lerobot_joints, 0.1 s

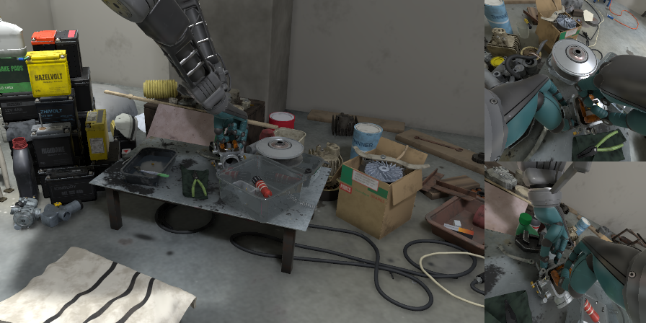R joints 58 10 -121 65 16 -23 77, 481 27 94, 1 -1 -100, 75 66 0, 0, tips 19 40 105, 19 54 107, 7 44 63, -10 42 56. L joints 57 16 -135 52 51 9 120, 478 65 59, -28 -70 -66, -89 -8 46, 17, tips 14 -24 124, 15 -67 125, 7 -45 63, -10 -43 56. Torso joints 11. Base. Camera 459 -1126 639, 4 89 -46, 100 -4 2
{"right_j1.pos": 57.9, "right_j2.pos": 9.8, "right_j3.pos": -120.8, "right_j4.pos": 64.7, "right_j5.pos": 15.7, "right_j6.pos": -22.8, "right_j7.pos": 76.7, "right_grip.pos": 0, "right_thumb_x.pos": 19.4, "right_thumb_y.pos": 39.9, "right_thumb_z.pos": 105.2, "right_index_x.pos": 18.9, "right_index_y.pos": 54.3, "right_index_z.pos": 106.8, "right_middle_x.pos": 6.7, "right_middle_y.pos": 44.3, "right_middle_z.pos": 62.9, "right_ring_x.pos": -9.9, "right_ring_y.pos": 42.3, "right_ring_z.pos": 56.4, "left_j1.pos": 57.1, "left_j2.pos": 15.6, "left_j3.pos": -135.1, "left_j4.pos": 51.8, "left_j5.pos": 50.9, "left_j6.pos": 9.0, "left_j7.pos": 119.8, "left_grip.pos": 18, "left_thumb_x.pos": 14.1, "left_thumb_y.pos": -23.8, "left_thumb_z.pos": 123.9, "left_index_x.pos": 14.7, "left_index_y.pos": -67.0, "left_index_z.pos": 124.8, "left_middle_x.pos": 6.8, "left_middle_y.pos": -45.2, "left_middle_z.pos": 63.0, "left_ring_x.pos": -9.9, "left_ring_y.pos": -42.7, "left_ring_z.pos": 56.1, "t1.pos": 10.6, "forward.pos": 0.0, "left.pos": 0.0, "turn_left.pos": 0.0}

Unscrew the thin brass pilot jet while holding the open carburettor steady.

{"right_j1.pos": 65.0, "right_j2.pos": 2.0, "right_j3.pos": -139.4, "right_j4.pos": 54.9, "right_j5.pos": 24.0, "right_j6.pos": 4.5, "right_j7.pos": 65.8, "right_grip.pos": 0, "right_thumb_x.pos": 20.6, "right_thumb_y.pos": 56.5, "right_thumb_z.pos": 94.8, "right_index_x.pos": 22.6, "right_index_y.pos": 37.7, "right_index_z.pos": 96.6, "right_middle_x.pos": 6.7, "right_middle_y.pos": 44.3, "right_middle_z.pos": 62.8, "right_ring_x.pos": -9.9, "right_ring_y.pos": 42.4, "right_ring_z.pos": 56.3, "left_j1.pos": 56.9, "left_j2.pos": 16.6, "left_j3.pos": -133.9, "left_j4.pos": 52.9, "left_j5.pos": 50.8, "left_j6.pos": 8.3, "left_j7.pos": 118.6, "left_grip.pos": 2, "left_thumb_x.pos": 15.0, "left_thumb_y.pos": -33.0, "left_thumb_z.pos": 122.0, "left_index_x.pos": 15.7, "left_index_y.pos": -59.8, "left_index_z.pos": 123.2, "left_middle_x.pos": 6.8, "left_middle_y.pos": -44.7, "left_middle_z.pos": 63.4, "left_ring_x.pos": -9.9, "left_ring_y.pos": -42.8, "left_ring_z.pos": 56.4, "t1.pos": 9.6, "forward.pos": 0.0, "left.pos": 0.0, "turn_left.pos": 0.0}
